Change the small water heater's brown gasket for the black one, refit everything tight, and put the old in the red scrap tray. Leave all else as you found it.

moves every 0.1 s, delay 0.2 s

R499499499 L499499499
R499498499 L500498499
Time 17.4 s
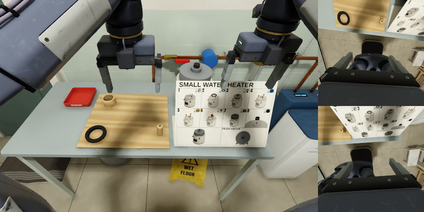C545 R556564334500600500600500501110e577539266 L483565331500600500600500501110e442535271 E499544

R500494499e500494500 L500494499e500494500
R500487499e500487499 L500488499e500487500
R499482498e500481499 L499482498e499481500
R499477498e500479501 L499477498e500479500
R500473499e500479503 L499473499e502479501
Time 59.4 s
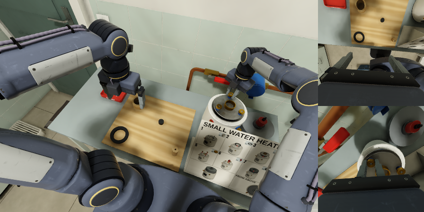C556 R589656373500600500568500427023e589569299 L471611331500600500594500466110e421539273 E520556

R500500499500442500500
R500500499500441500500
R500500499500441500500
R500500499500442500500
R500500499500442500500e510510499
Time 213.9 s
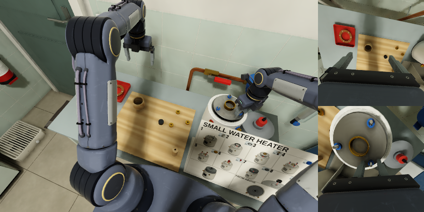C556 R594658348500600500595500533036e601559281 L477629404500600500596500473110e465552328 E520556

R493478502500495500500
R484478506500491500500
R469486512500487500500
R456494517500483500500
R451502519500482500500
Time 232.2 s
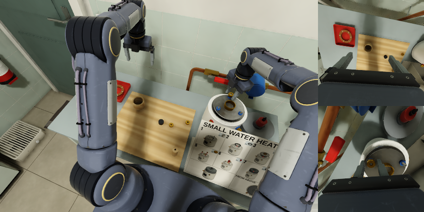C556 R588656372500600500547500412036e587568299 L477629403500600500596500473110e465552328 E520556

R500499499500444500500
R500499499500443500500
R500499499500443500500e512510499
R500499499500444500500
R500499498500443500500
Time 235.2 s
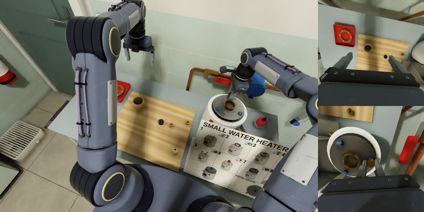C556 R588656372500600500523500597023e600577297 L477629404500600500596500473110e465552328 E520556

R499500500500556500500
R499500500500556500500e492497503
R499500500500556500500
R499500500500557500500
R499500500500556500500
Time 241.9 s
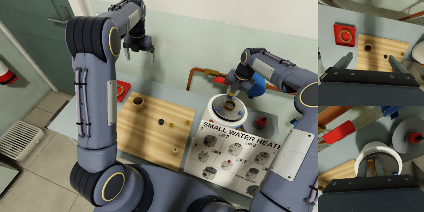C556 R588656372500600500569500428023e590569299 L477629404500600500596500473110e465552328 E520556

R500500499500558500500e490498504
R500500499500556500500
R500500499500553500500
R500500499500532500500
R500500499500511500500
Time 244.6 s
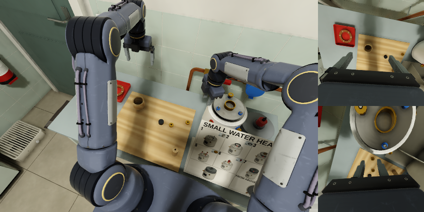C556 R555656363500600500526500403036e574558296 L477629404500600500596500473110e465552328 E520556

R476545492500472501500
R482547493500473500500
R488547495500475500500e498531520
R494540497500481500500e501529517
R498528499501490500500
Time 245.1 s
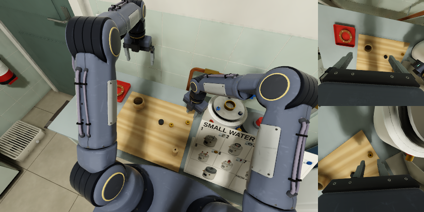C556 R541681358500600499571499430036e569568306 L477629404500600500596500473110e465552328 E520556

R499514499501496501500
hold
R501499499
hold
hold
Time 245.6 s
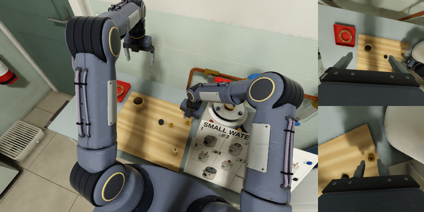C556 R540691358500600500580500440036e570577311 L477629404500600500596500473110e465552328 E520556

hold
R501499498
hold
R501499499
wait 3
R501509499
R501520500
R500522500
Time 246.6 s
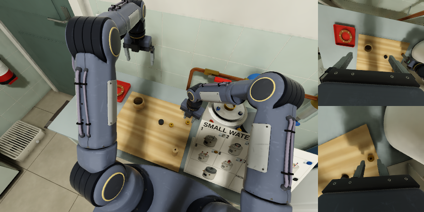C556 R540692358500600500580500440036e570578311 L477629404500600500596500473110e465552328 E520556

R500518499
R500511498
R500504499
R500501499
hold
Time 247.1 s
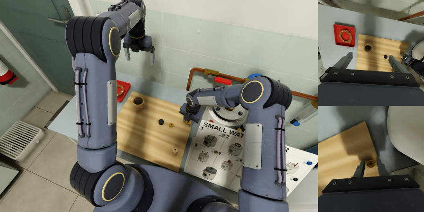C556 R541701358500600500580500440036e568583314 L477629403500600500596500473110e465552328 E520556

hold
R500499499500500500475
hold
hold
hold
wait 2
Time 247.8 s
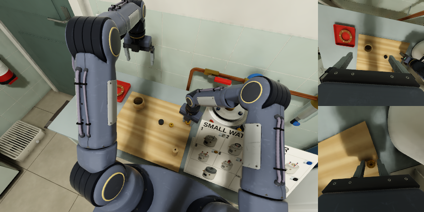C556 R541701358500600500580500440034e568584314 L477629404500600500596500473110e465552328 E520556

hold
hold
R501495499
R501489499500499500500
R500477499500492500500
R500465499500482500500
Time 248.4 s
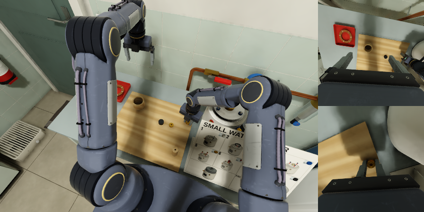C556 R541700358500600500580500441025e568583314 L477629403500600500596500473110e465552328 E520556

R500458499500469500500
R500456499500459500500
R501455499500454500500e520486487
R501457499500454500500e519489487
R500455499500452500500e516489487
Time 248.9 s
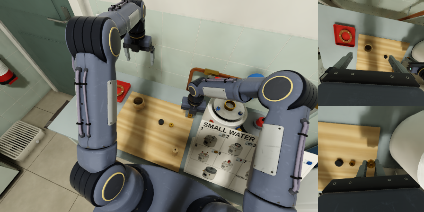C556 R540680358500600500599500489025e574573308 L477629404500600500596500473110e465552328 E520556

R500455498500452500500e514490488
R501455499500453500500e512491489
R500457499500454500500e510493490
R501457499500454499500e509494491
R505456498500453499500
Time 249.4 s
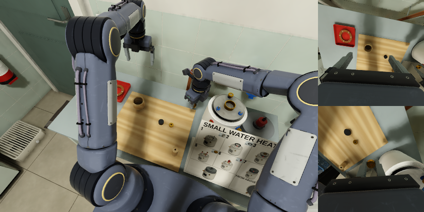C556 R541656358500600500571500571025e583566300 L477629404500600500596500473110e465552328 E520556

R513460497500454500500
R521463496500454500500
R530470495500453500500
R536479494500453500500
R541490494500453500500e527508487
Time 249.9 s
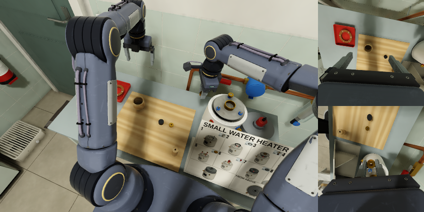C556 R549633357500600500482500598025e592562292 L477629404500600500596500473110e465552328 E520556

R541502495500453500500e527513490
R535514496500455500500e524516493
R527522496500460500500e520517497
R516525497500471499500e514516501
R505522499500484499500
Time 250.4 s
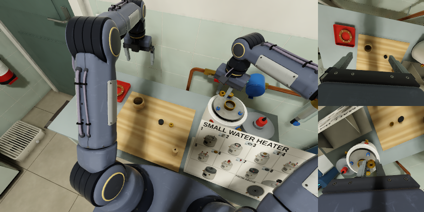C556 R569636355499600500414500551025e605568286 L477629404500600500596500473110e465552328 E520556

R500513499500492500500
hold
hold
R499499499
hold
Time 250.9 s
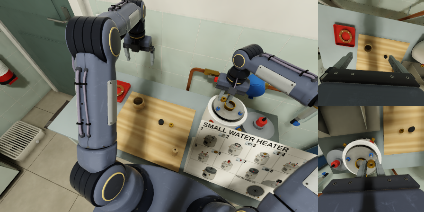C556 R570642355500600500407500538025e607572287 L477629404500600500596500473110e465552328 E520556

hold
hold
R499499499
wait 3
R500506498
R499512497
R499517497
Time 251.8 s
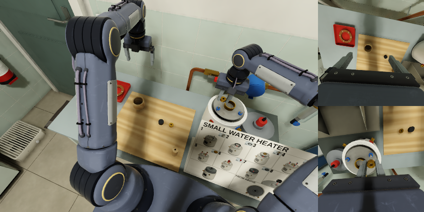C556 R570643355500600500407500538025e607572287 L477629404500600500596500473110e465552328 E520556

R499518498
R500515499
R500511499
R500509498
R500508499
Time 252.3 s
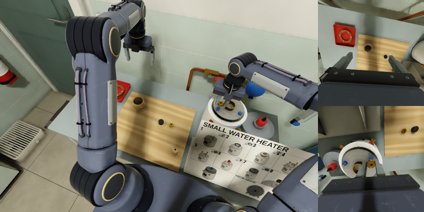C556 R570651355500600500407500538025e608575288 L477629404500600500596500473110e465552328 E520556

R500507499
R500506499
R500504499
hold
hold
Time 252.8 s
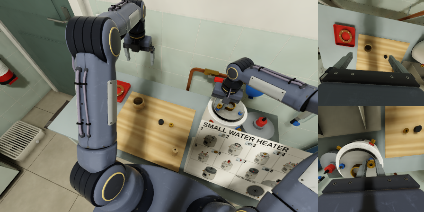C556 R570656354500600500407500538025e608576289 L477629404500600500596500473110e465552328 E520556

R500500499500525500500
R500500499500549500500e494493500
R500500499500559500500
R500500499500558500500
R500500499500559500500e491490501
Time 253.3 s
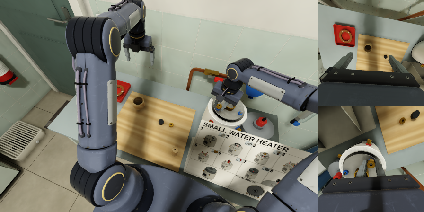C556 R570655355500600500435500576025e606573289 L477629404500600500596500473110e465552328 E520556

R500500499500558500500
R500500498500558500500
R500500498500559500500
R500500498500558500500e490492502
R500500498500560500500
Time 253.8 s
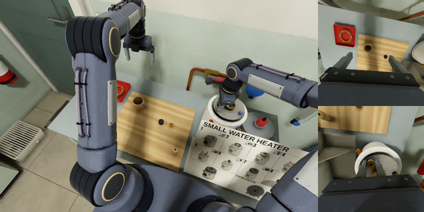C556 R570655355500600500538500592025e600566288 L477629404500600500596500473110e465552328 E520556

R500500497499559500500
R500500497499559500500
R500500497499558500500
R499500497499559500500e488493503
R499500497499560500500
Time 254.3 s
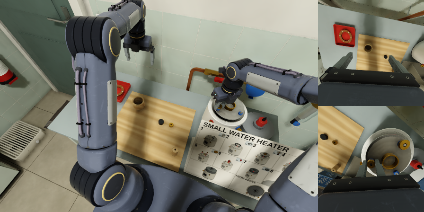C556 R570656355500600501600500507025e593561289 L477629403500600500596500473110e465552328 E520556

R499500497500559500500
R498500497500559500500
R498500497499558501500
R498500497500559501500e487496503
R498500497500559500500
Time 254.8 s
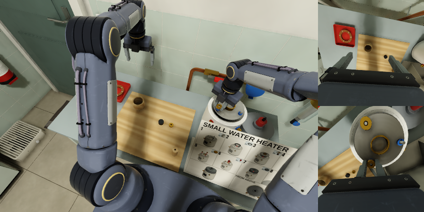C556 R570656355500600500550500413025e585556289 L477629403500600500596500473110e465552328 E520556

R498500498500559500500
R498501498500555500514
R498500498500533501511
R498500499500511501500
hold
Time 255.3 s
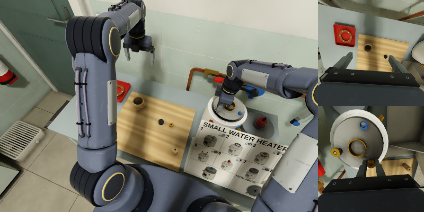C556 R570656355500600500450500413025e578553290 L477629404500600500596500473110e465552328 E520556

R498500499500500500500
hold
R500500498500496500500
R501500498500476500500
R500499499500455500500e516507500
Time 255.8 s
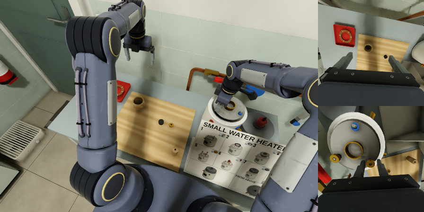C556 R570656355500600500446500416036e578553290 L477629404500600500596500473110e465552328 E520556

R500499499500445500500
R501499499500443500500
R500500499500444500500
R500500499500443500500
R500499499500442500500
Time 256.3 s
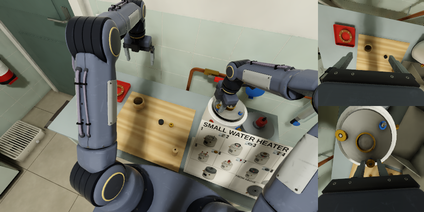C556 R570656354500600500521500402036e584555289 L477629404500600500596500473110e465552328 E520556

R500499499500444500500e517511500
R500499499500443500500
R500500499500444500500
R499500499500443500500
R500500499500444500500
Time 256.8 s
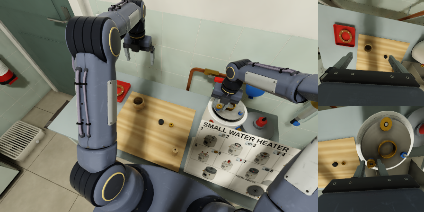C556 R570656354500600500596500472036e593560289 L477629404500600500596500473110e465552328 E520556

R500499499500444500500
R500499499500443500500e514513501
R500499499500444500500
R500500499500442500500
R500500499500443500500
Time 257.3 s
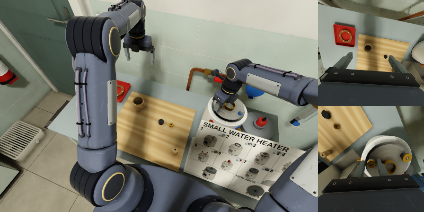C556 R570656354500600500563500578036e601567289 L477629404500600500596500473110e465552328 E520556

R500500499500443500500e511514501
R500499499500443500500
R500499499500444500500
R500499499500444500500e509513501
R500500499500447500475
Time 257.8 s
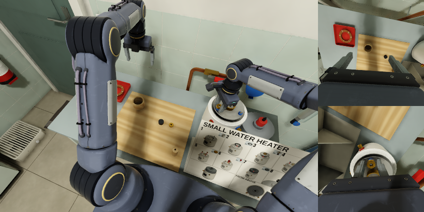C556 R570656355500600500462500592036e606573289 L477629404500600500596500473110e465552328 E520556

R500500499500468500500
R500499499501488500500
hold
R499499499500500500500
hold
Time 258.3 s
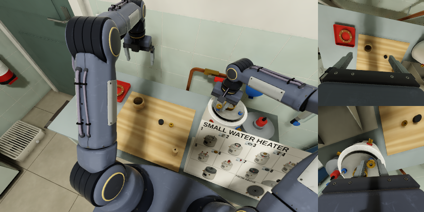C556 R570656354500600500415500553030e608576289 L477629404500600500596500473110e465552328 E520556

hold
hold
R499499499500525500500
R500499499500549500500e494492500
R500499499500558500500
R500499499500558500500
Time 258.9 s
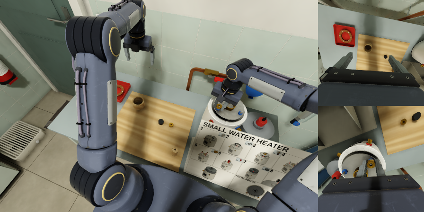C556 R570656355500600500424500565025e607575289 L477629404500600500596500473110e464552328 E520556

R500499498500558500500e491490501
R500499498500560500500
R500499498500559500500
R500499498500559500500
R500499498500560500500e489491501
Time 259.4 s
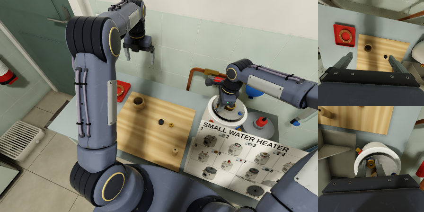C556 R570656355500600500524500597025e602569289 L477629403500600500596500473110e465552328 E520556

R500499498500559500500
R499499498500558500500
R499499498500558500500
R499499497500558500500e488493502
R499499497500558500500
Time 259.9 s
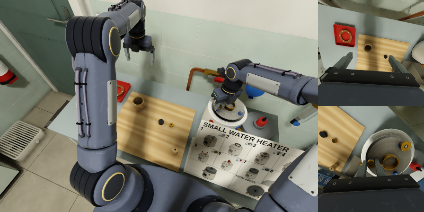C556 R570656355500600500600500510025e594561289 L477629403500600500596500473110e465552328 E520556

R499499497499560500500
R499499497499558500500
R499499498500558500500
R499499498500559500500e487494502
R498499498500558500500
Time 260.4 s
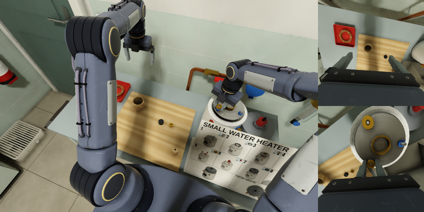C556 R570656355500600500553500415025e586556289 L477629403500600500596500473110e465552328 E520556

R498499498500559500500
R498499498500559500500
R498499498500556500514
R498499498500535500511
hold
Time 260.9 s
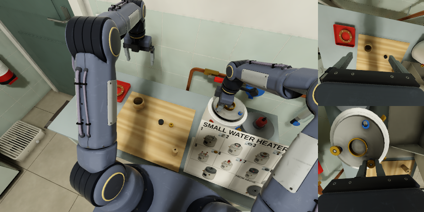C556 R570656355500600500459500409025e579554290 L477629403500600500596500473110e465552328 E520556

R500500499500501500500
R501500499500496500500
R500500499500476500500
R500499499500455500500e517506499
R501499498500445500500
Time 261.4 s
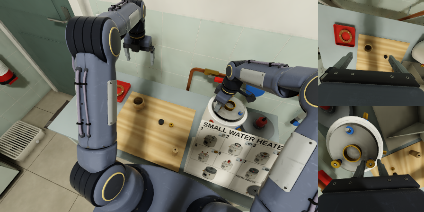C556 R570656355500600500434500425036e576553290 L477629404500600500596500473110e465552328 E520556

R501499499500443500500
R500500499500442500500
R500500499500442500500
R500500499500443501500
R500499499500444501500e517511500
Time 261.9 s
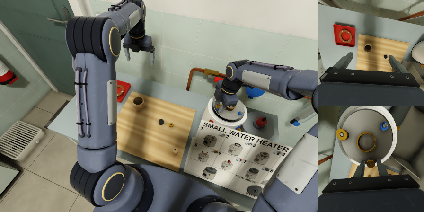C556 R570656355500600500525500403036e585556290 L477629404500600500596500473110e465552328 E520556

R500499499500443500500
R500499499500444500500
R500499499500443500500
R500500499500444500500e515512501
R500500498500443500500
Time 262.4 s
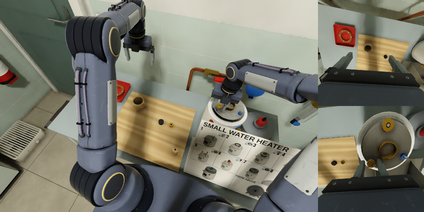C556 R570656354500600500597500476036e593560289 L477629404500600500596500473110e465552328 E520556

R500500499500444500500
R499499499500443500500
R500499499500444500500
R500499499500445500500e512513501
R500500499501444500500
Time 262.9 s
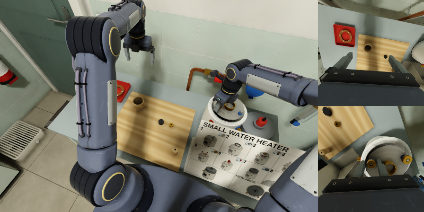C556 R570656354500600500559500581036e601567289 L477629404500600500596500473110e465552328 E520556

R500500499500443500500
R500499499500443500500
R500499499500445500500e510514501
R499500499500446500476
R500500499500467500500
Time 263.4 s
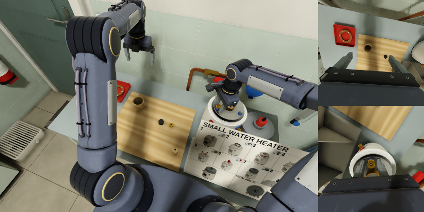C556 R570656355500600500458500591036e606574289 L477629404500600500596500473110e465552328 E520556

R500499499500488500500
hold
hold
hold
hold
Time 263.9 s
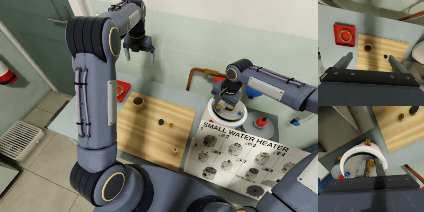C556 R570657355500600500426500567025e607575289 L477629404500600500596500473110e465552328 E520556

hold
R499499499501525500500
R499499499501550500500
R499499498500559500500e492491500
R499499498500557500500
R500499498500557500500
R500499498500559500500
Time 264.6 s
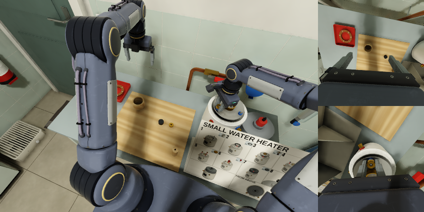C556 R570656355500600500486500599025e605572289 L477629403500600500596500473110e465552328 E520556

R500499498500560500500e490490501
R499499498500560500500
R499499498500560500500
R499499498500559500500
R499499498500559500500e489492501
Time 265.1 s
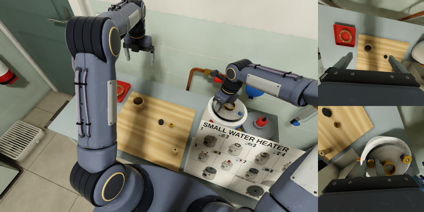C556 R570657355500600500582500557025e599566289 L477629403500600500596500473110e464552328 E520556

R499499498500559500500
R499499498500559500500
R499499498500558500500
R499499498500559500500
R499499498500559500500e487494502
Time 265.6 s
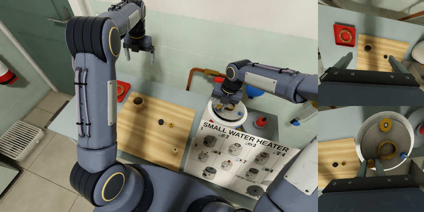C556 R570657355500600500581500442025e590559289 L477629403500600500596500473110e465552328 E520556

R499499498500559500500
R499499498500559500500
R499499498500558500500
R499499498500559500500
R499499498500559500500e484496503
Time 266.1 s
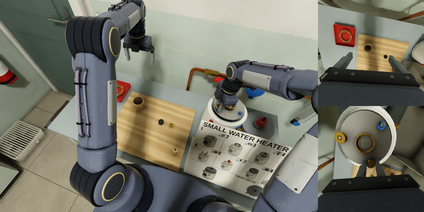C556 R570657355500600500495500400025e584555290 L477629403500600500596500473110e465552328 E520556

R499499498500555500514
R499499498500535500511
hold
hold
R500499499500496500500
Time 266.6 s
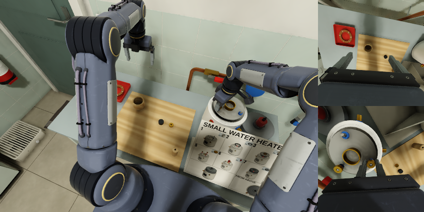C556 R570657354500600500421500439039e575552290 L477629403500600500596500473110e465552328 E520556

R500500499500476500500
R500500499500455500500
R500500499500445500507
R500499499500444500500e520509500
R501499499500443500500
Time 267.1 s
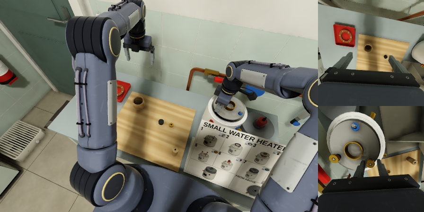C556 R570657354500600500455500410036e578553290 L477629404500600500596500473110e465552328 E520556

R501499499500444500500
R500500499500444500500
R500500499500444500500
R500499499500443500500
R500499499500442500500e516511501
